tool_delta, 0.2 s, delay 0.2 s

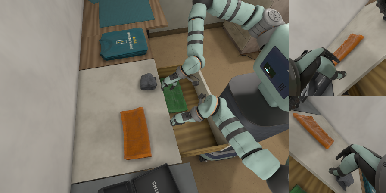R 83 697 457, -14 99 -2, -98 -14 -16, 19, tips 13 17 104, 13 61 105, 5 37 63. L 116 696 261, -14 99 -2, 98 14 16, 19, tips 13 -18 104, 13 -61 105, 6 -36 63. Base. Camera 1648, -4 86 51, 100 5 0

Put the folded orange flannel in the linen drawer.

R499500500500500500499t500499500i500500500m500499500 L502500500500500500501t500500500i500500500m500500500 B500564500
